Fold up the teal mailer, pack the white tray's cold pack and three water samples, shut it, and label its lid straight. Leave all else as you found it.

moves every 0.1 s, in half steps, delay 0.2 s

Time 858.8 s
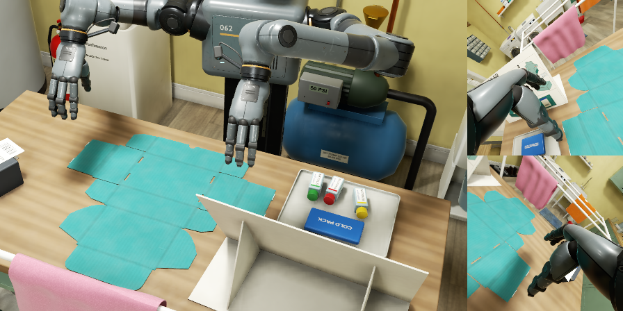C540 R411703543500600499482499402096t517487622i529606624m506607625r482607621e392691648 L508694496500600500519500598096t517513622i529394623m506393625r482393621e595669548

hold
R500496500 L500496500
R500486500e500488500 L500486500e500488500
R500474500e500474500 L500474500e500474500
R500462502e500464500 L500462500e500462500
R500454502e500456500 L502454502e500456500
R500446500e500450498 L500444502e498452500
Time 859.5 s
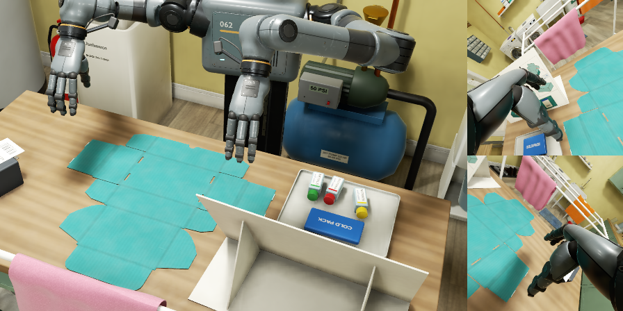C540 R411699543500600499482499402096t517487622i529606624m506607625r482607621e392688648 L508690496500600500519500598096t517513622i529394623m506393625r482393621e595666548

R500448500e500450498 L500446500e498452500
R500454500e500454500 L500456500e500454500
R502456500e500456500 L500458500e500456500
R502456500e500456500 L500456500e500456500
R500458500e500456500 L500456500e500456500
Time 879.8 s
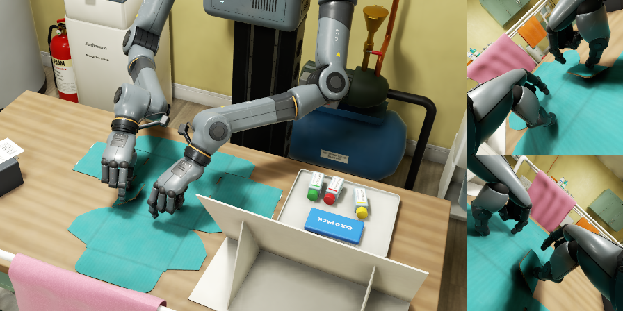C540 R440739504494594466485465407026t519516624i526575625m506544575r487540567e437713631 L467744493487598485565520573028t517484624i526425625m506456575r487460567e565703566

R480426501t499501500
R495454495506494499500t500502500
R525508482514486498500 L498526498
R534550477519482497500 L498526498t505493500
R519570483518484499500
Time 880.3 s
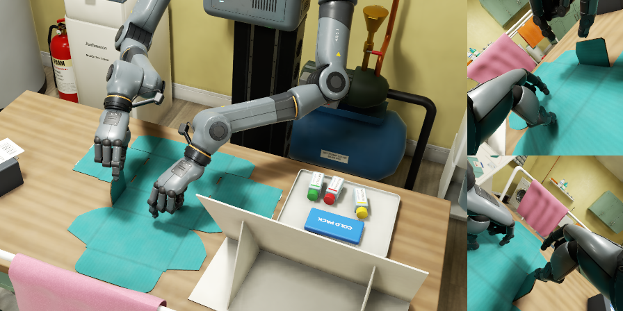C540 R439724504496595468488468406026t516516624i526575625m506544575r487540567e432709629 L468744493487598485565519573027t517484624i526425625m506456575r487460567e565703566

R503568492512488498500 L502508498495500505500t504493499
R497550495506494499500 L507472497490504511500t504492499
R498538498 L528450490485508516500t501496499e559500501
R506530499 L562454481483512518500t497503500
R510530502 L587478477483512518500t496505501
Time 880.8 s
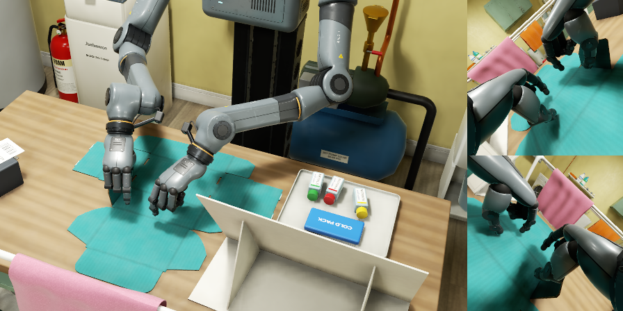C540 R442739501499598479498479402026t516517624i526575625m506544575r487540567e432707624 L468740492482597482566525571020t521477623i526425625m506456575r487460567e568704567

R508530499 L591492474485512518500t496505501
R502526498 L588502471487510516500t498503500
Rt501501500 L584510471488510514500
R498524500t502501500 L565520476490508511500
L535528483495506505500
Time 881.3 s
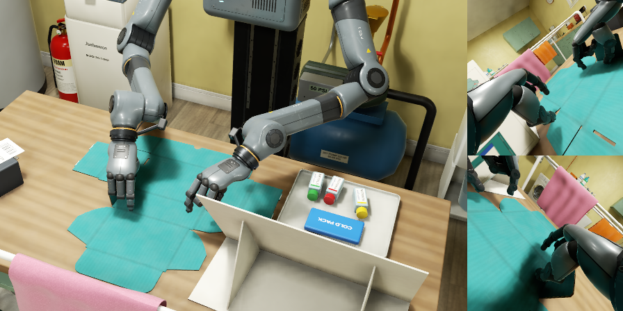C540 R444744502499598479498479402026t515517623i526575625m506544575r487540567e434708624 L490735486466589471567545559025t517482624i526425625m506456575r487460567e590702570

Rt503501501 L509530493
L498530498500500500500
L496526497
Rt503501501
R498524498t504500501 L499506496
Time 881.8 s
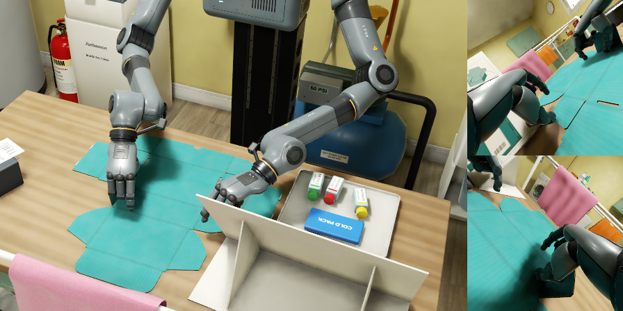C540 R444744502499598480498480402025t516518623i526575625m506544575r487540567e434708624 L497741484461586468567550554025t517482623i526425625m506456575r487460567e597700571

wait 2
Rt504501500
hold
R498524500 L497506493
L495508491
L497508493t500501500
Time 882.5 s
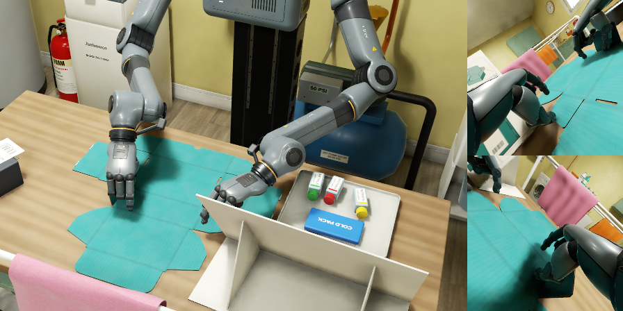C540 R444744502499598480499480402026t516517623i526575625m506544575r487540567e434708623 L497742484461587468567550555025t517482623i526425625m506456575r487460567e596701572

hold
hold
L517486495500498500500
L532468493500496500500
L525484494
L511512494
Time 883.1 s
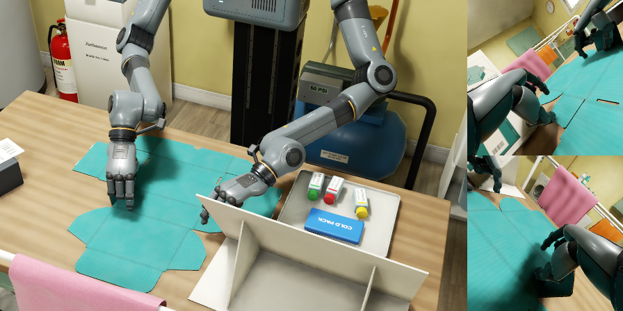C540 R443744502499598480499480402025t517517623i526575625m506544575r487540567e434708624 L498740483462587468567550555025t517482623i526425625m506456575r487460567e597700572

Rt503501501 L501528496
L496528497
L498520498
hold
hold
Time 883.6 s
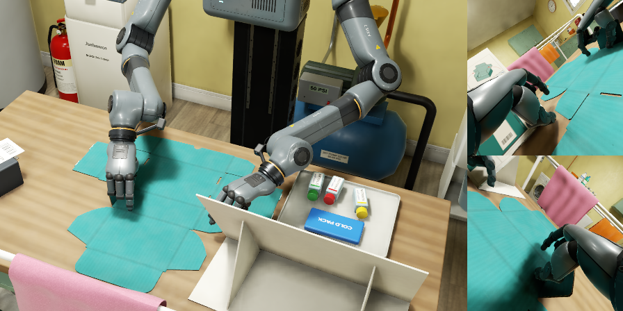C540 R444744502499598480499480402025t517517624i526575625m506544575r487540567e434708624 L501741483462586467566550556026t517483623i526425625m506456575r487460567e599700573

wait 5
L501508494
Rt502501500 L501510496
L499510496
hold
hold
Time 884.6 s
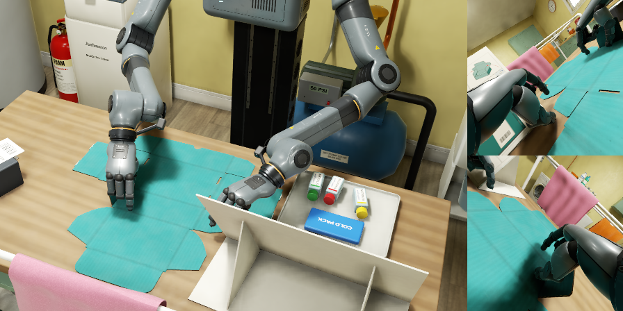C540 R444743502499598480499480402025t517518624i526575625m506544575r487540567e434708624 L502742483462586467566550555025t517482623i526425625m506456575r487460567e598701573

L492506497
L486506500
L484504501t500502501
L484504501
L484506501
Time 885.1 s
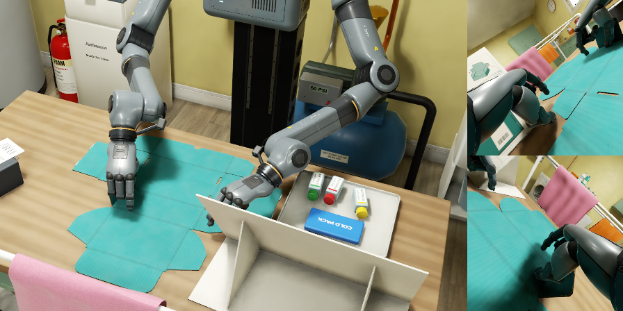C540 R444744502499598480499480402025t517517623i526575625m506544575r487540567e434708624 L500742483462586467566550556025t517482623i526425625m506456575r487460567e598701573

L486506502
L488502500
L490498498
L494494499t504500500
L494492499t504498500
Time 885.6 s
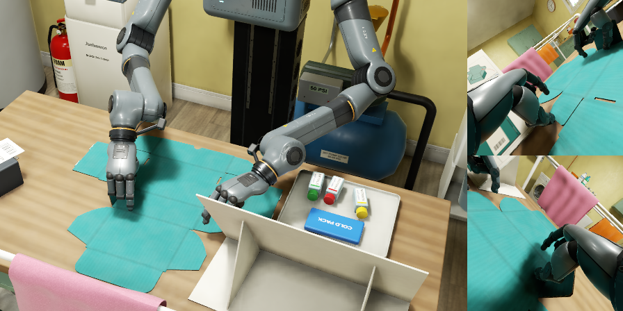C540 R444744502499598480499480402025t516517623i526575625m506544575r487540567e434708624 L498742484462587467566550556028t514484624i526425625m506456575r487460567e596703573

L494492499t505497500
L494488499
Rt503501501 L490482500t506496500
L486476500
L481474503t506495499
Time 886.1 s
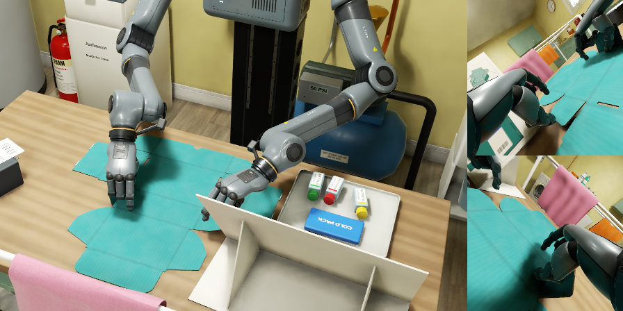C540 R444744502499598480499480402026t516517623i526575625m506544575r487540567e434708623 L498739484462587467567550555028t514485624i526425625m506456575r487460567e596702573

Rt504501500 L477476504t507494499
L475478506
L475482504t508494500
L499494496t508494500
L522508487
